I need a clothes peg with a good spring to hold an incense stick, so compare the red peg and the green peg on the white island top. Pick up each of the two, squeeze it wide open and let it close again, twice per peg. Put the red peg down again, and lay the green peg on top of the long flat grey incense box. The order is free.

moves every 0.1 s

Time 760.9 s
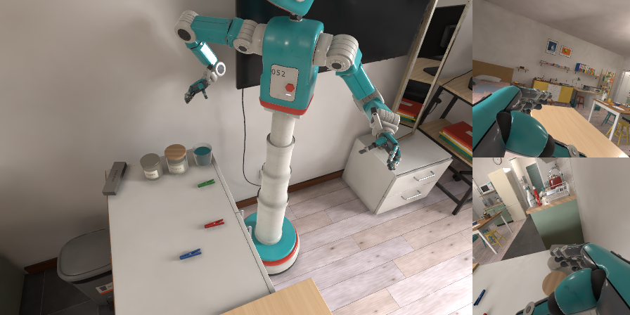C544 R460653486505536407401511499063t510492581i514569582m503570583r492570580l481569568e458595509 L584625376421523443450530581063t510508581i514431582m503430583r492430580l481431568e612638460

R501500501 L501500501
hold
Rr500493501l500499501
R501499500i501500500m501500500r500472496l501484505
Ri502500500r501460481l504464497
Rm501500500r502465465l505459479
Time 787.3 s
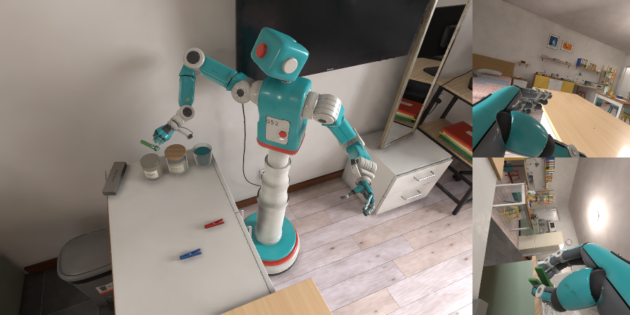C544 R425674442436571472478448417012t508518583i516540583m504540583r493528537l486527534e460626508 L584672375421523443450530581063t510508581i514431582m503430583r492430580l481431568e610686460

R468476507493517495500
R467477507494517495500t502510498r500500501
R466478508494518494500
R465479508494518494500l500499501
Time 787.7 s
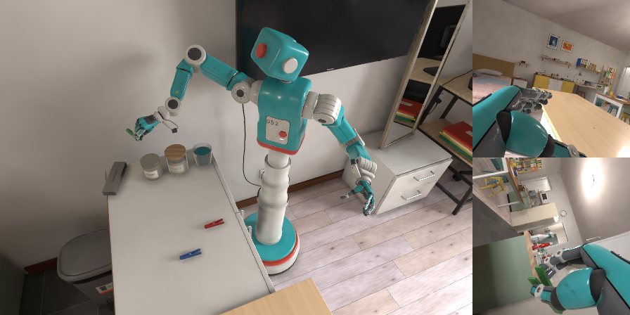C544 R410665445436575482454444431012t509518583i516540584m505540583r493528538l486527535e461623507 L584672375421523443450530581063t510508581i514431582m503430583r492430580l481431568e610686460

R464481508494517495500t502510497m499495498
R463482509494517495500e496494483
R462482509494518494500
R461482509494518494500
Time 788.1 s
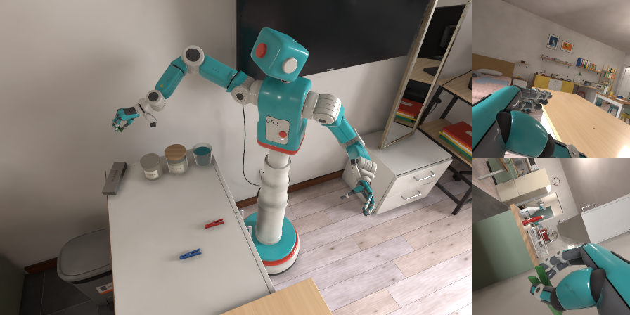C544 R393657449440579491434444451012t510518583i516541584m504540583r493528539l486526535e460620500 L584672376421523443450530581063t510508581i514431582m503430583r492430580l481431568e610686460

R461483510494517494500
R462485510494517494500
R473487505495513496500
R489492501
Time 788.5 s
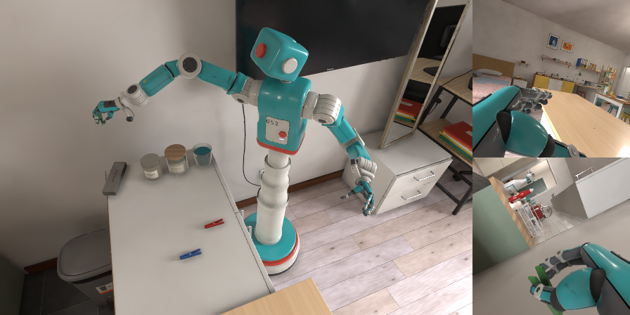C544 R380652451444583497421446470012t510518583i516541584m504540583r493528539l486526535e458619485 L584672375421523443450530581063t510508581i514431582m503430583r492430580l481431568e610686460

hold
R502499502500500501500
hold
hold
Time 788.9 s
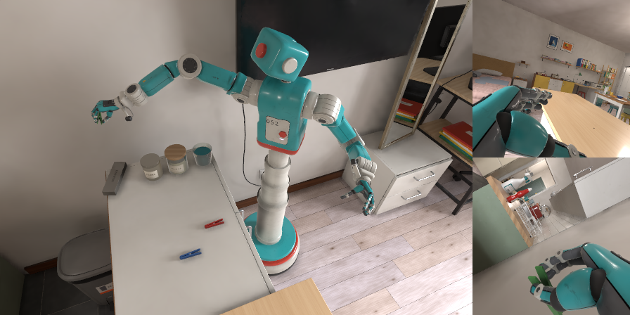C544 R380652451444583497422446470012t510518583i516541584m504540583r493528539l486526535e458619484 L584672376421523442450530581063t510508581i514431582m503430583r492430580l481431568e610686460

hold
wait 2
R503499501
hold
hold
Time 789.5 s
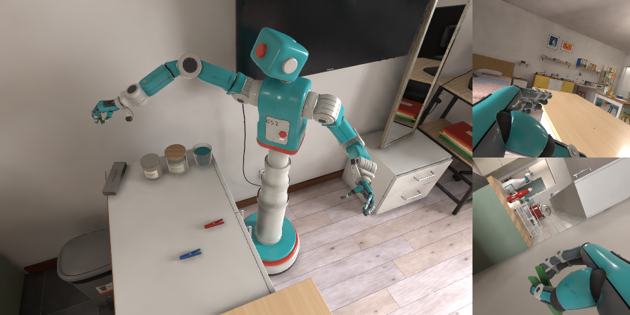C544 R380652451444583497422446470012t510518583i516541584m504540583r493528539l486526535e458619484 L584672376421523443450530581063t510508581i514431582m503430583r492430580l481431568e610686460

hold
R502500501 L501501501
R502504501e499508502 L501505501e499506499
R502510501e497516505 L502511501e499512499
R501516501e497523506 L502516500e499518498
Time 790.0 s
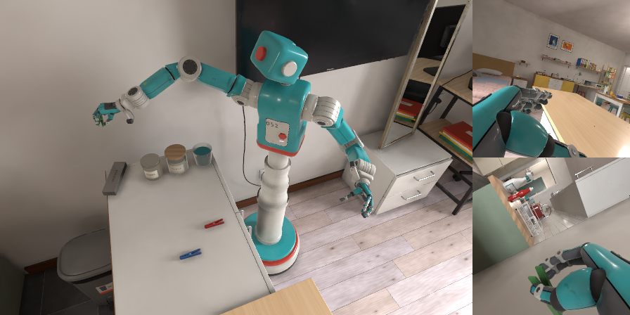C544 R380655451444583497422446470012t510518583i516541584m504540583r493528539l486526535e458622486 L584676376421523443450530581063t510508581i514431582m503430583r492430580l481431568e610688461

R501520500e496527506 L501521500e499520499
R502525500e496530506 L501525500e500520500
R502525501500500500500e496530506 L501526501e500520501
R502522501e497528504 L502523501e500520500
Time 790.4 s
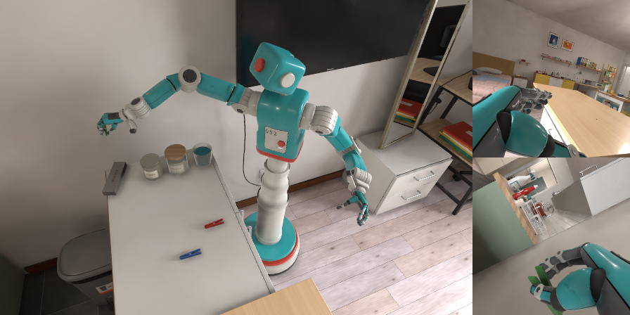C544 R380666451444583497422446470012t510518583i516541584m504540583r493528539l486526535e456634489 L584686375421523443450530581063t510508581i514431582m503430583r492430580l481431568e610696461

R502520501e498526503 L502521501e500520499
R502520501e498525502 L501521501e500521499
R502522501e498527502 L501523500e500521499
R501521500e498526502 L501522500e499521499
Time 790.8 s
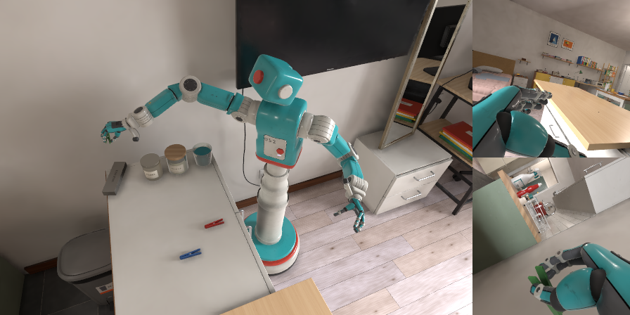C544 R380676451444583497421446470012t510518583i516541584m504540583r493528539l486526535e455645491 L584696375421523443450530581063t510508581i514431582m503430583r492430580l481431568e610705461

R501519501e498524501 L501520501e499520499
R502518501e498524502 L502520501e500520499
R502520501e498526502 L502521501e500520499
R502521501e498527502 L501521500e500520499
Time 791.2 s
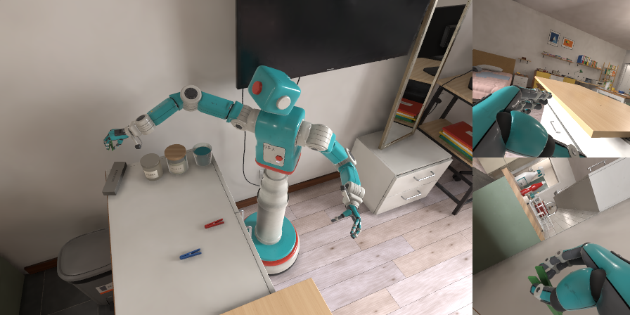C544 R380684451444583498422446470012t510518583i516541584m504540583r493528539l486526535e455656492 L584704375421523442450530581063t510508581i514431582m503430583r492430580l481431568e610713461

R502521501e498526502 L501521500e500520499
R502519501e498526501 L501521501e500520499
R502520501e498527501 L502521501e500520500
R502520501e498528501 L502521501e500520499
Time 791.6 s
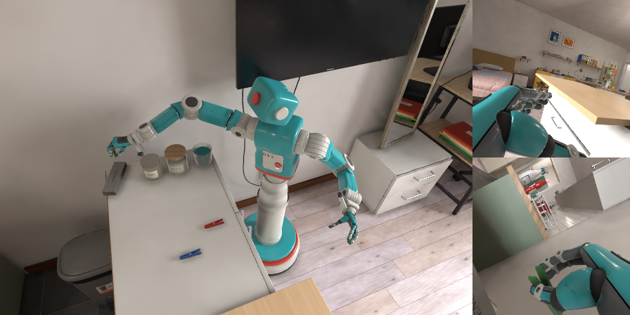C544 R380694451444583497422446470012t510518583i516541584m504540583r493528539l486526535e454668493 L584713375421523442450531581063t510508581i514431582m503430583r492430580l481431568e611721461

R501520501e498529501 L501522501e500520499
R501520501e498529502 L501522501e500520499
R502519501e498529502 L501520500e499520499
R502515502t502511497i499494498e499527502 L502516500e499520498
